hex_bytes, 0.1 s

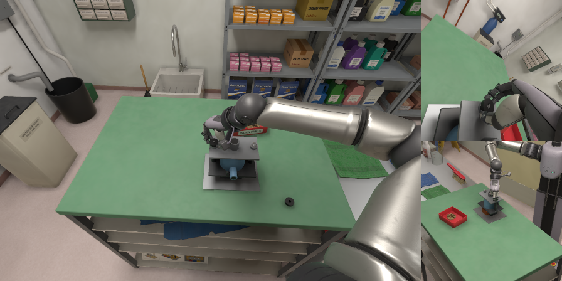R 9 464 411, 0 100 0, -72 0 69, 20, tips 11 23 104, 21 55 105, 4 55 105, -8 34 48. Base. Head -22 48. Camera 619, 0 74 67, 100 0 0

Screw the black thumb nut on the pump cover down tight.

8057FD8007F67F2A81F47800800800800800800800800800800800800800800800800800
